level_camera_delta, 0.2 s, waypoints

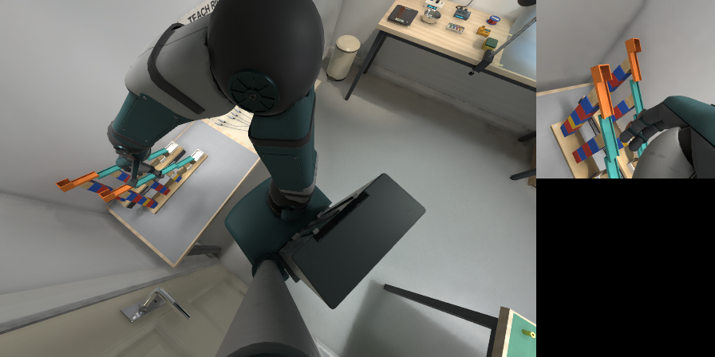R -382 531 224, 8 100 -2, -97 9 21, 60, tips 15 9 124, 21 84 125, 4 84 125. Base. Camera 1583, 0 93 36, 100 0 0

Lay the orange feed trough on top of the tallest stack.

done
